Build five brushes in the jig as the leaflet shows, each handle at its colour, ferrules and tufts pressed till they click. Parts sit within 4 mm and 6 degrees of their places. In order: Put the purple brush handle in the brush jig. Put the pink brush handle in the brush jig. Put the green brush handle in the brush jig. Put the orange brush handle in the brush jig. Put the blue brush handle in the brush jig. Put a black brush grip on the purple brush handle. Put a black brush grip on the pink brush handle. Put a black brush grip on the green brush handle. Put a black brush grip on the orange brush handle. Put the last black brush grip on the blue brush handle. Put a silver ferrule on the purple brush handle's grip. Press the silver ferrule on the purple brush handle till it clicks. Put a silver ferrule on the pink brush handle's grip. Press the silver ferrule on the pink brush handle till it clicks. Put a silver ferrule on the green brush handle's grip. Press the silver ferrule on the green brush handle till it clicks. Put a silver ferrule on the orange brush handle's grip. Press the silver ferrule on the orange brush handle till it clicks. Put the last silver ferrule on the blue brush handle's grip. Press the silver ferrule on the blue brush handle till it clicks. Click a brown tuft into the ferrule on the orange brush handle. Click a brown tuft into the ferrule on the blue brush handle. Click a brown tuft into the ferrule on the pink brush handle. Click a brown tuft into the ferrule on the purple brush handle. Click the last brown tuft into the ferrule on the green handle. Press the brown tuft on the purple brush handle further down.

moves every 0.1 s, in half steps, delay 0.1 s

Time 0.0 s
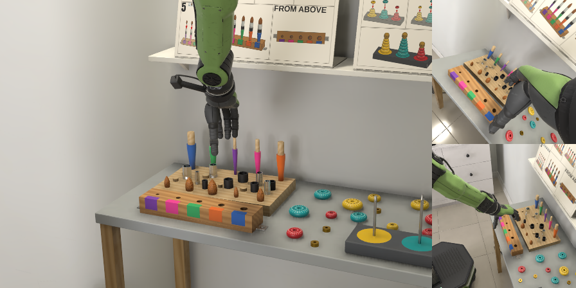C519 R498625626500600500516500599096t515488623i521606624m504606625r487607622e492519557

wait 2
Ri501500500r500489501
Ri502500500m501500500r500458494
Rm502500500r502436467
Rm502500500r503448447
Ri501500500r502476456
Rr501496478
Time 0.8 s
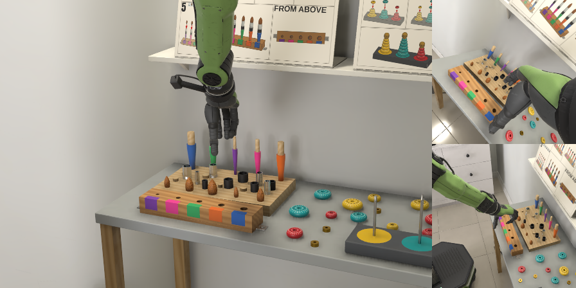C519 R498625626500600500515500599096t515488623i523606624m506606625r489544592e492519557

Rr500499493
Rr500500495
R500504500
R500518500e500518500
R500536500e500536498
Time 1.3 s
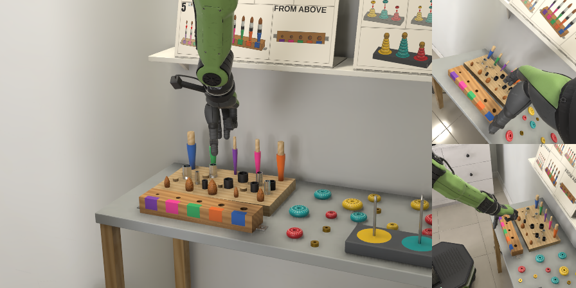C519 R498625626500600500515500599096t515488623i524605624m506606625r490540567e492520557

R500548502e499548494
R500554502e497552490
R500554502e497552490
R499548504e500544498
R499536506e502532512
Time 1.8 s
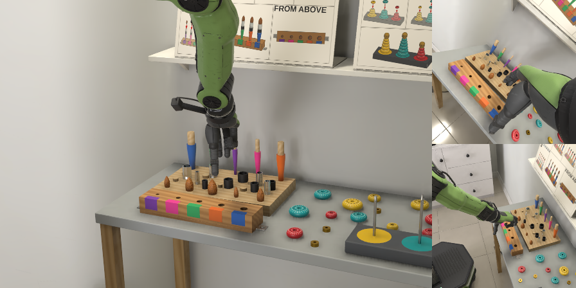C519 R498637625500600501516499599096t515488623i524605624m506606625r490540567e492532555

R499520504
R500504502
hold
hold
hold
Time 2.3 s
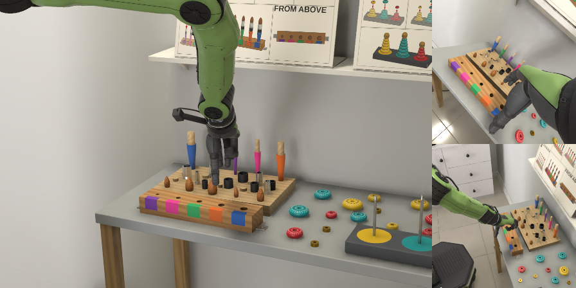C519 R498642626500600500515500599096t515488623i524605624m506606625r490540567e492536557

R487500504504508499500t500503501i500494501m500497500
R475500509509518495500t500511501i500485501m500488500
R453498516513518494500t500512501i500486501
R434494525519514491500t500513500i500489500m500488500
R424486538521514491500t500511500i500489500m500488500
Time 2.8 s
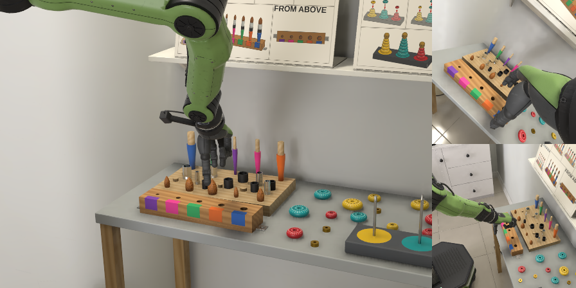C519 R492642628503600506525494597082t515497625i524592626m506597625r490540567e490543551

R421480550519518491500t500512500m500488500
R421476560515522492500t500507500i500496500m500494500
R424474566511522495500t500505500i500498500m500495500
R430474569506520501500t500503500i500498500m500498500r500500499
R434476572499520506500t500512499i500493499m500494499r500500497
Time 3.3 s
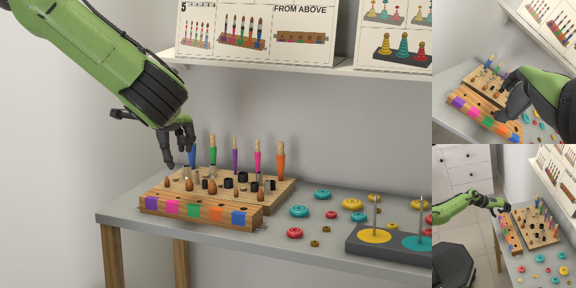C519 R472636643513597520540477588057t515511624i524582626m506584625r490540566e469579540

R434482572489516509500t500503500i500498500m500498500r500500499
R434488572482510512500t500499500i500501500m501500500r500500501
R436492566480504515500m500502500
R442494555482500516500i500502500m500501500
R458496539486498512500
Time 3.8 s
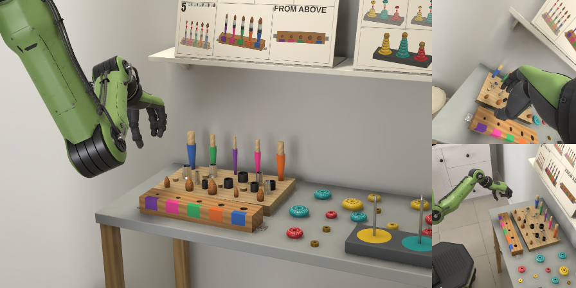C519 R453632662506599508553490584051t515514624i524580625m506581625r490540566e440607565

R475498523491498507500t500499500
R487500508495498503500
hold
hold
R500500500
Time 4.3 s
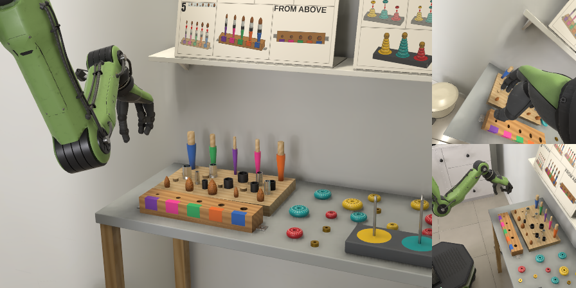C519 R447631667500600500552500586053t515513624i524581625m506581625r490540566e433609577

hold
B500500494
B500500483
R500500500 B500500470
R502500498 B500500459
B500500449
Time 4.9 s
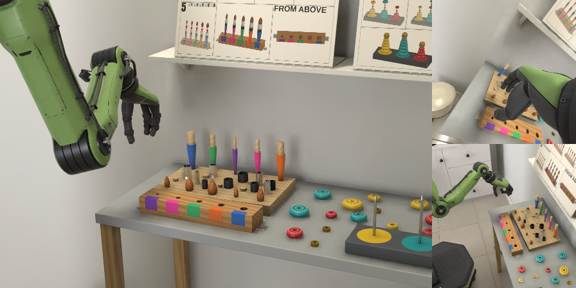C519 R452631663500600500556500583053t515513624i524581625m506581625r490540566e433609573

B500500440
B500500433
B500500429
R500500498 B500500425
B500500423
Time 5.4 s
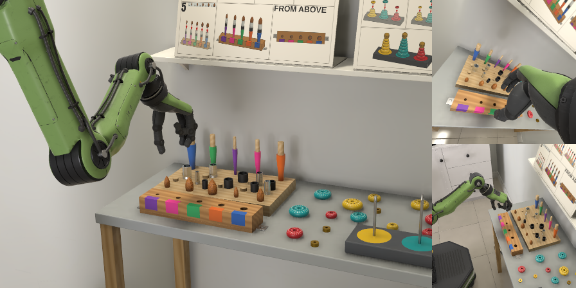C519 R474631640500600500574500568053t515513624i524581625m506581625r490540566e435609557

B500500424
B500500427
B500500432
B500500438
B500500446
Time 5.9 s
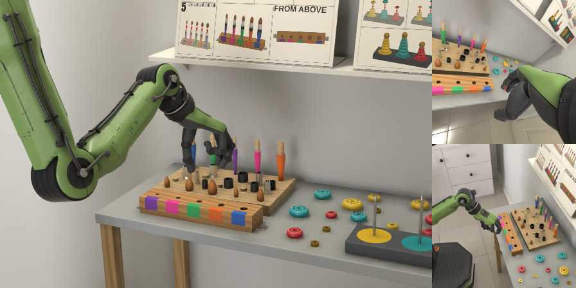C519 R492631606500600500590500544053t515513624i524581625m506581625r490540566e431609537

B500500456
R500498502 B500500466
B500500478
R500500502 B500500490
R500500502 B507500498
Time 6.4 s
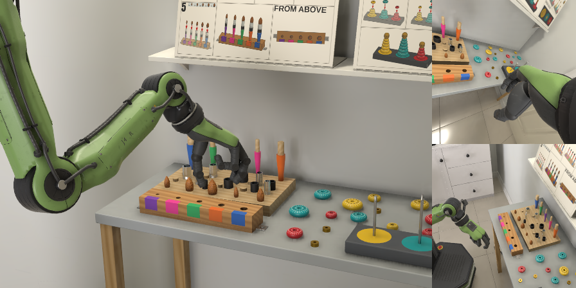C519 R497631585500600500595500530053t515513624i524581625m506581625r490540566e427609527

B522500501
B537500501
B545500501
B543500501
B534500501
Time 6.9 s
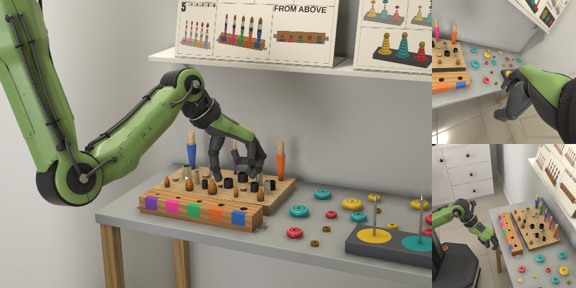C519 R508631594500600500595500530053t515513624i524581625m506581625r490540566e438609535

R493496495500500500500 B518500500
B504500505
B499500517
B499500534
B500500548
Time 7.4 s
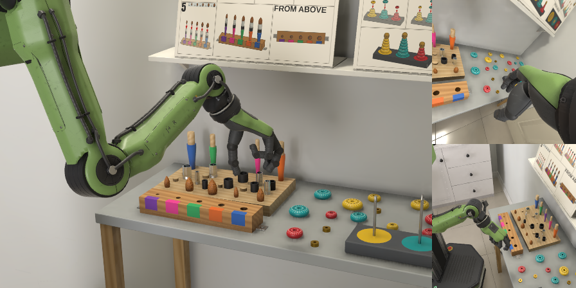C519 R514631603500600500595500532053t515513624i524581625m506581625r490540566e446609543

R505502507 B500500559
R499500504 B500500566
B500500569
B500500568
B500500563
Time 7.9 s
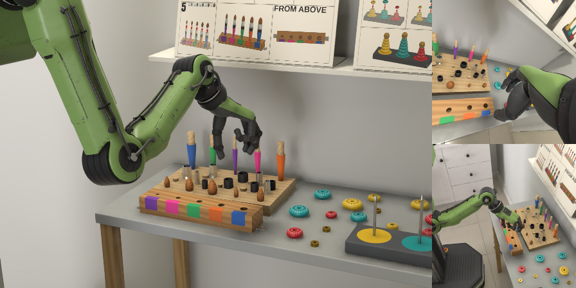C519 R505631632500600500585500552053t515513624i524581625m506581625r490540566e451609558

R502500502 B500500554
B500500543
B500500529
R498500498 B500500513
R501500496
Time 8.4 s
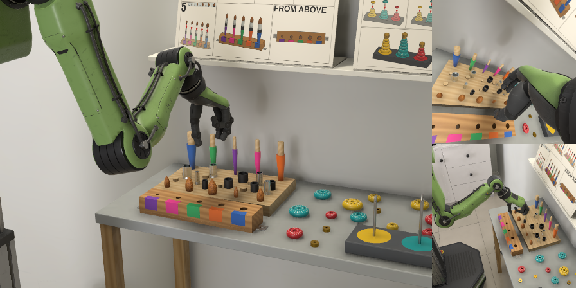C519 R491631655500600500574500567053t515513624i524581625m506581625r490540566e452609572

hold
hold
hold
hold
R507498509t500507500i500493500m500493500
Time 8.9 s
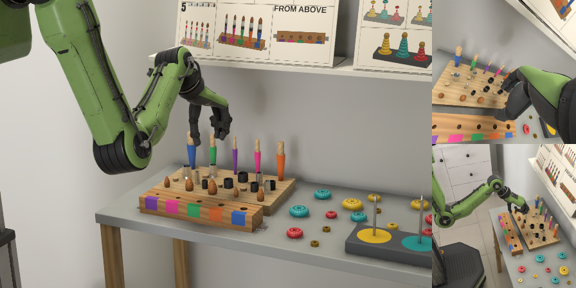C519 R491631654500600500574500568053t515513624i524581625m506581625r490540566e453609572

R517498523t500512500i500488500m500488500
R528502544t500512500i500488500m500488500
R536506561502498498500t500511500m500490500
R540508576502494498500t500503500i500494500m500495500
R539512586503490496500t500503500m500497500
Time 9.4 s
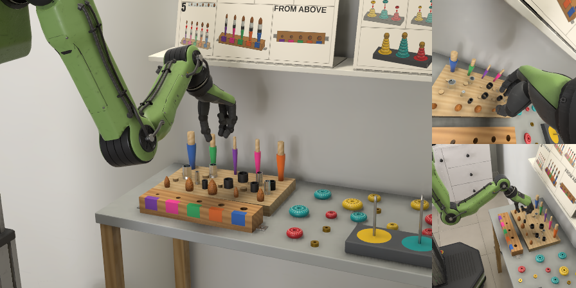C519 R497632663500600501573499568029t515525624i524568626m506568625r490540566e455608581

R534516589503488496500t500502499
R530518591505486497500t501511497i499495498m500494498r500500498
R523520586505486497500t500502500i500499500m500499500r500500499
R515522579505488497500t501507499i500496499m500497499r500500498
R510520560502490498500t499496502i501503501m500503501r500500501
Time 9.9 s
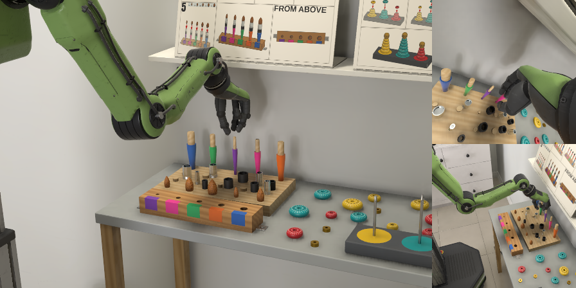C519 R506636687502600503565497576014t516533623i523562624m506562624r490540565e458601602

R505514539
R501510520502496498500m500502501
R501506508t500498500i500501500
hold
R500500502
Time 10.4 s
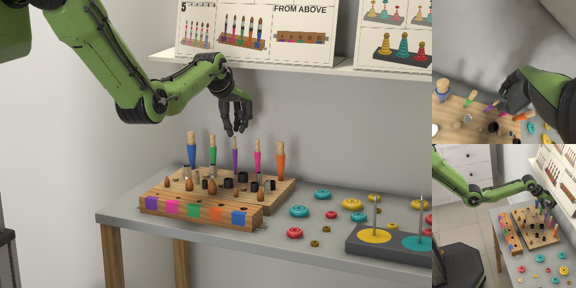C519 R507640697503600504561495579020t515529625i524565625m506565625r490540566e459597610

hold
hold
R500500500
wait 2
R500514500
R498530500
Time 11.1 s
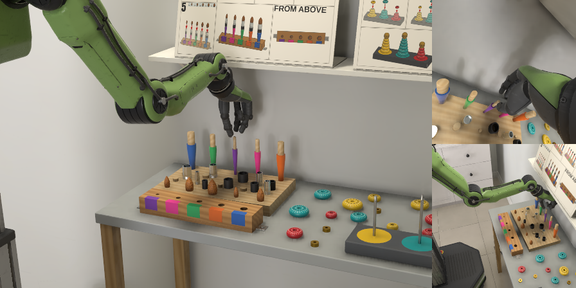C519 R507640698503600504561495579021t515529624i524565625m506565625r490540566e459597610

R496542499500498500500
R498546500t500504500i500496500m500496500
R500544500t500505500m500495500
R500536500i500495500m500495500
R500522500500500500500t500504500i500495500m500495500
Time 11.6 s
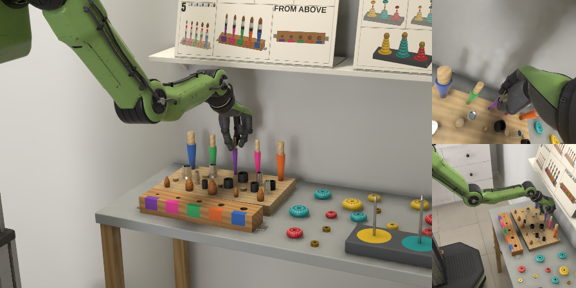C519 R507651698503600504560495580015t515532624i524562625m506562626r490540566e458597611

Rt500504500i500495500m500495500
Rt500504500i500495500m500495500
Rt500499500i500495500m500499500
R498502500t500506498i499498499m500497498
Rt501512496i498496498m500495497r500500497
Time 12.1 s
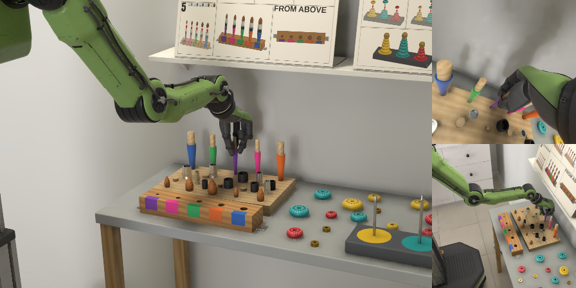C519 R507654698503600504560495580007t515534625i524556626m506557626r490540566e458596611

Rt502516495i498496498m500494497
Rt501514495i499495498r500500497
R500492500i499494498m499493497r500500497
R500480500
R500464500t501513496r500500497
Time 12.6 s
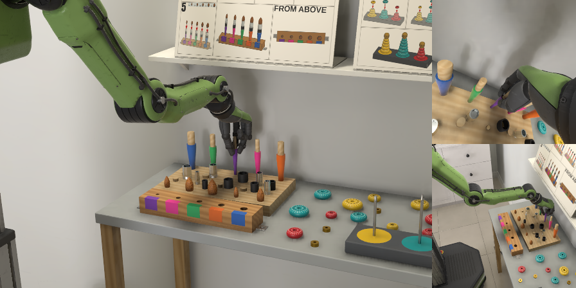C519 R507653698503600504560495580005t515536624i524556625m506557625r490540562e458596611

R496446499i498493498r500501497
R485438494t501514495i498493497m500492496
R468440485500496500500r500501497
R445452474498492500500
R428464462498490500500
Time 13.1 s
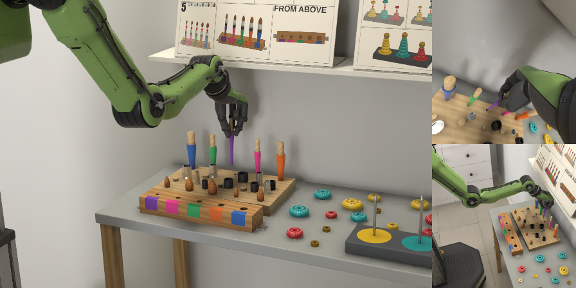C519 R504640696503600504559494581004t515537624i523556625m506556625r490541558e456599608

R420478449500488500500r500501499
R419490443500488500500
R420500439498486502500
R422508437498486502500
R424514435500488502500
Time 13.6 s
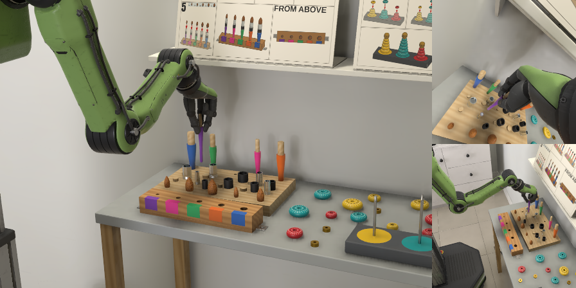C519 R483634682503600504550495587004t515537624i523556625m506556625r490543556e444608594

R426518433500488500500
R430522434500488500500
R438524437500490500500
R449522447498492502500t500514495r500501499
R465518461
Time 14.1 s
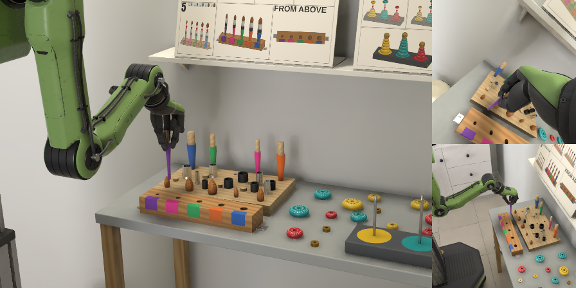C519 R464639664503600505540494592004t515537624i523556625m506556625r490543556e427613575

R479514477500498500500
R489510488500498500500
R494506497
hold
hold
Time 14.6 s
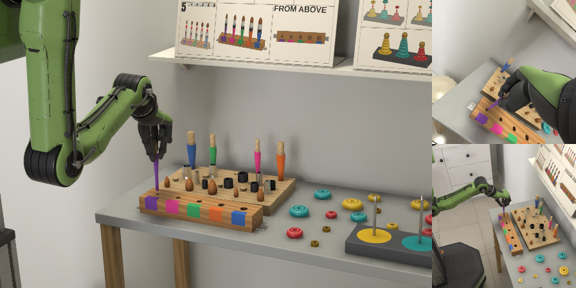C519 R459642658502600505537495593004t515537624i523556625m506556625r490544555e421612568

R500500500
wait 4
R500502500t499514495i499493498
R500506500
R500510500
R500512500
R500512500
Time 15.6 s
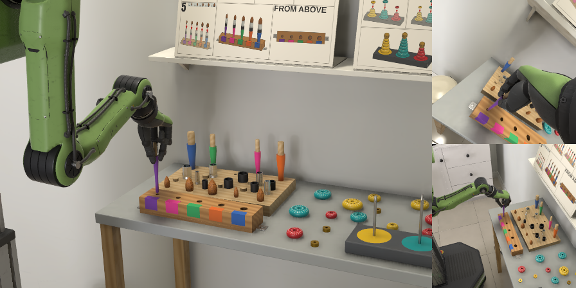C519 R459644658502600505537495593004t515537624i524556625m506556625r490544555e421612568

R500512500
R500510500
R500510500
R500512500
R500512498
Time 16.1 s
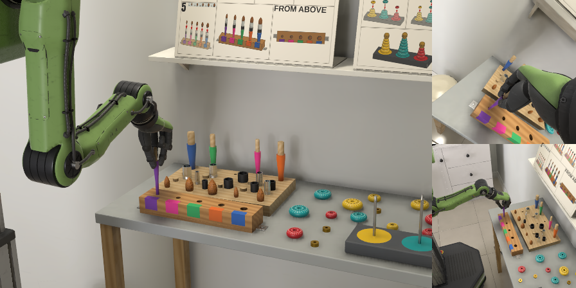C519 R459647658502600504537495593004t515537624i524556625m506556625r490544555e420612567

R500510498
R500510500
R498512500
R498512500
R498512500
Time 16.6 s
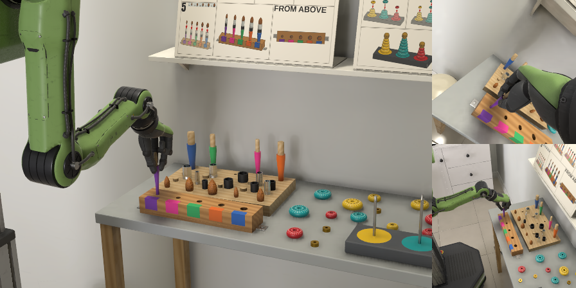C519 R459650658502600504537495593004t515537624i524556625m506556625r490544555e420612566

R500512498
R500512498
R500510500
R498506500
hold
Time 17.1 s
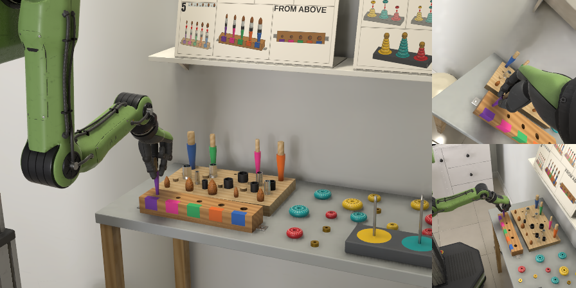C519 R458653657502600504537495593004t515537624i524556625m506556625r490544555e420612566

hold
hold
R500500500t500507498i499497499m500496499
R500498500t501500500i500499500m500499500
Rt500498500i500502500m500501500
Rt500498500i500503500m500503500
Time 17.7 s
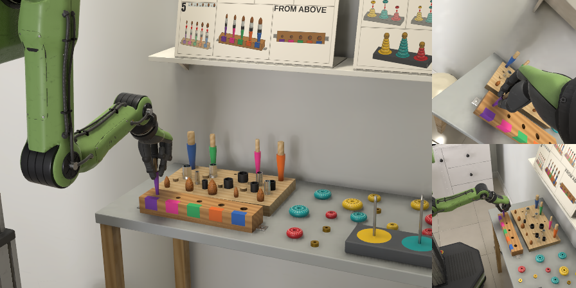C519 R458653657502600504537495593006t515535624i524556626m506557626r490544555e420612566

Rt500497500i500504500m500504500
R502496500t500495500i500507500m500507500r500499502
R502486500t500496500m500505500r500497506
R500472500r500497507
R498454500i500501500r500498507
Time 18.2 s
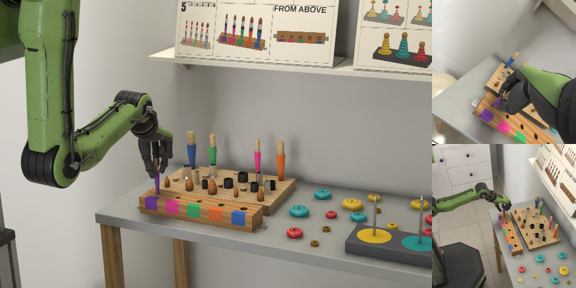C519 R458651657502600504537495593019t515530624i524564625m506564626r490541559e420612566

R500438500r500500505
R506436503r500500503
R513444510500502500500t500498500i500502500m500502500r500500502
R533458523500508502500
R558472536500516502500t500498500
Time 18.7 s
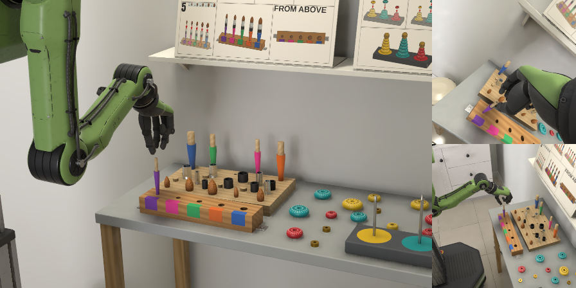C519 R460636659502600505539495592021t515529624i524565625m506565626r490540566e422613570

R576488547500522502500
R588498550502524502500
R592504551502526502500
R594508549504526503500
R593510547504524503500
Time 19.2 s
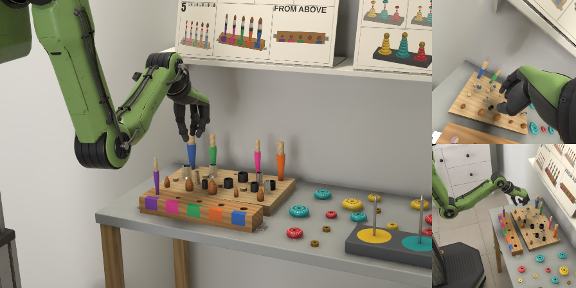C519 R483634672500600505558496582024t515527624i524566625m506566626r490540566e441611583

R594512547504524503500
R597512545504522501500
R595512543504520501500
R591514541502518500500
R584514536502514500500
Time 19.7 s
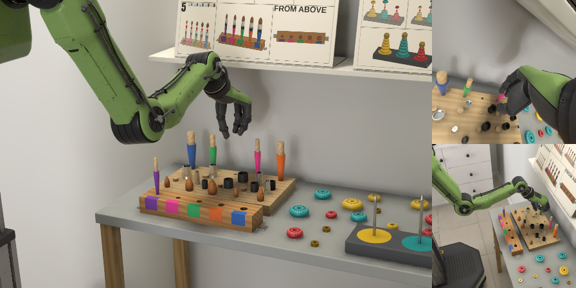C519 R508638685499600508574496568024t515527624i524566625m506566626r490540566e458603597

R567510525502510498500
R544508516502506498500
R523506507
R512504502
R506502501500500500500
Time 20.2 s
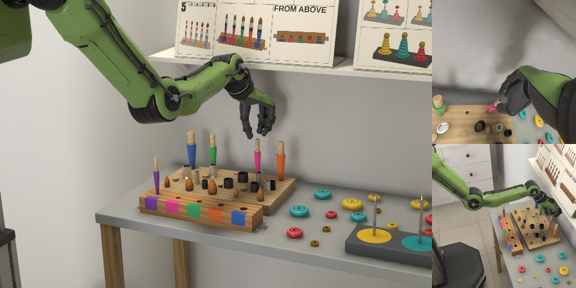C519 R521640691499600509578495562024t515527624i524566625m506566626r490540566e466595606

hold
hold
hold
hold
R500514500
R500530502500498500500
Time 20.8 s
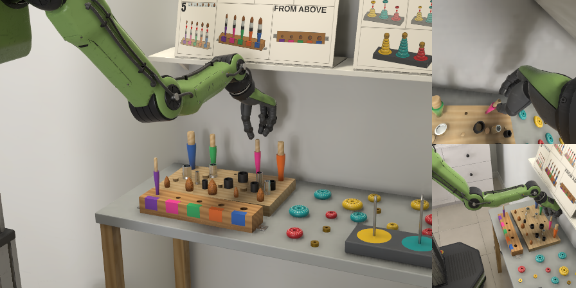C519 R522641691500600509578495562024t515527624i524566625m506566626r490540566e466595607

R500542502500496500500
R500548502t500504500i500495500m500495500
R500544500500498500500t500505500m500494500
R500536500500498500500t500505500i500494500
R498520500t500504500i500494500m500494500
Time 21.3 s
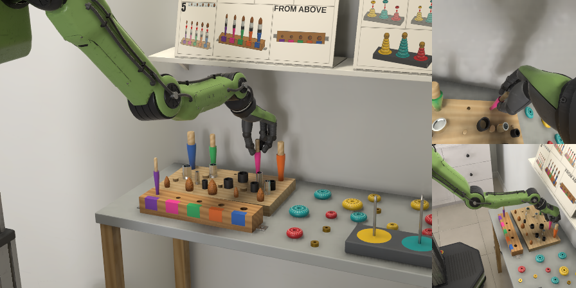C519 R522652691499600508577495564016t515531624i524562626m506562626r490540566e466594608

R498508500t500504500i500494500m500494500
R500502500t500502500i500494500m500494500
Rt501504499i499498499m500499499
Rt501511496i499496497m500497497r500500498
Rt502518494i498494497m500495496r500500497
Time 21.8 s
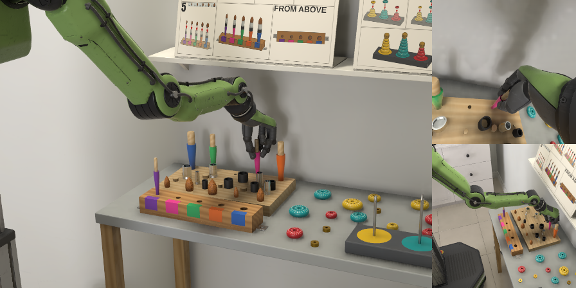C519 R522654691499600508577495564010t515532625i524558626m506557626r490540566e465594609

R500498500t502517494i498492497m500493496
R500486500i498490497r500500497
R500470500r500500497
R498452500500502500500
R492440499r500501497
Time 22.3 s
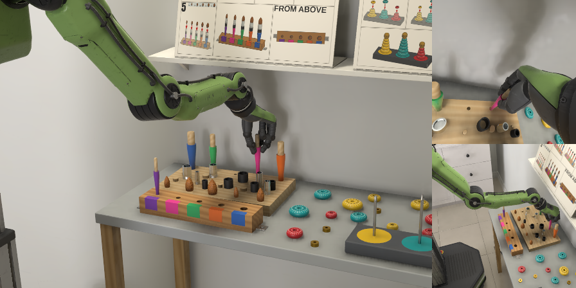C519 R522651691499600508577495564008t515535624i524558626m506557625r490540562e465594608

R475442495500498500500
R455452488500496500500
R435466475500492500500r500501497
R421480461500490500500
R414492448500490500500
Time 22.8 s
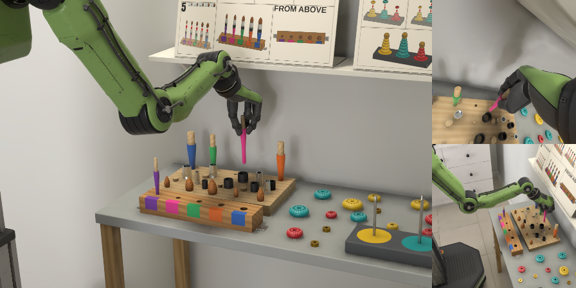C519 R510637686499600509574495567008t515535624i524558626m506557625r490542557e461600602

R415500442500490500500
R418506438498488502500
R422510435498488502500
R425516431500490500500
R427518431500490502500
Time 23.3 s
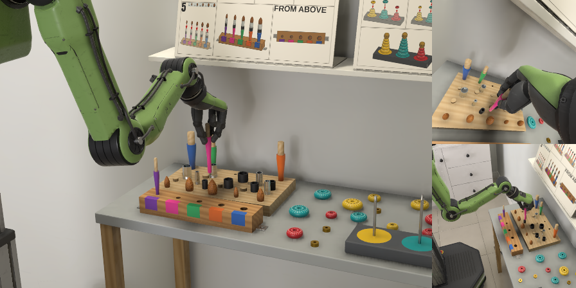C519 R489637669499600509567495574008t515535624i524558626m506557625r490542556e449609583

R433518432500490502500
R440516437500490500500
R454516451
R468514467498496502500
R482510483
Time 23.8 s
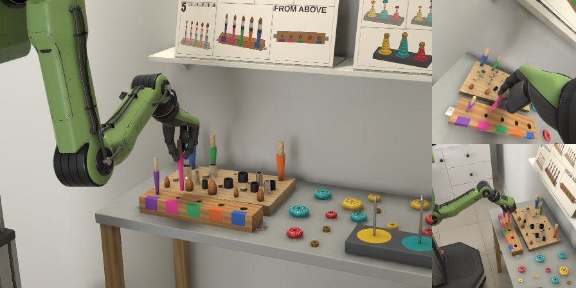C519 R473642653498600509561495579008t515535624i524558626m506557625r490542556e436612563

R491506493500498500500
hold
hold
hold
hold
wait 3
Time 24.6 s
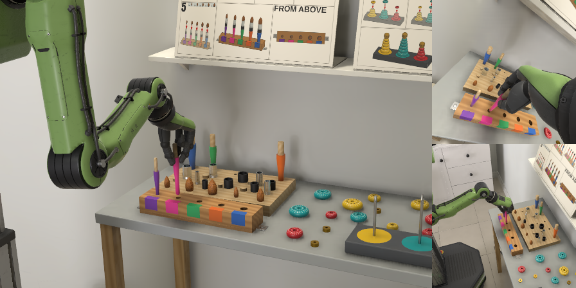C519 R471643651498600508560495580008t515535624i524558626m506557625r490542556e434612560

R498504500
R498508500
R500510500
R500510502
R500512500
R500512500
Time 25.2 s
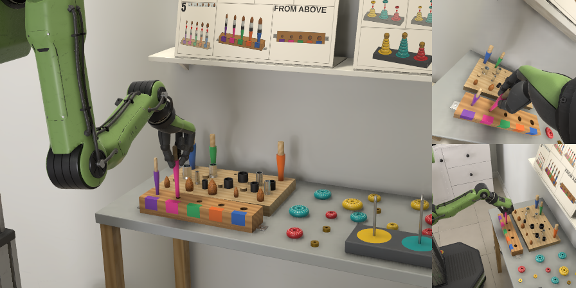C519 R471645651497600508560495580008t515535624i524558626m506557625r490542556e433612560

R500510500
R500510500500498500500
R500512500i497490496m500494498r500501499
R500512500
R500510498
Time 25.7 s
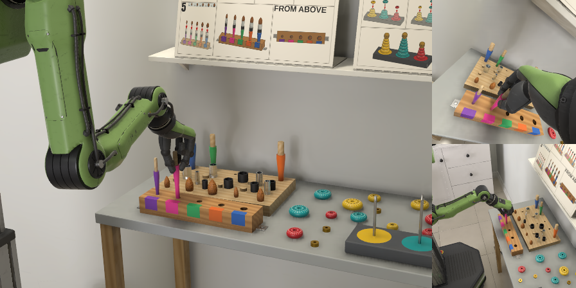C519 R471648651497600508560495580008t515535624i524558626m506557625r490542556e433612559

R500510498
R500512500
R500512500
R500510500
R500510498
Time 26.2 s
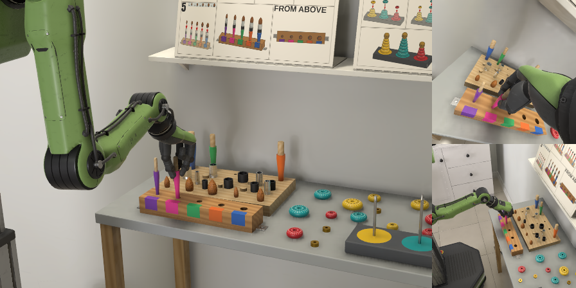C519 R471651651497600508560495580008t515535624i524558625m506557625r490543555e432612559

R500510498
R500510500
R500508500
hold
hold
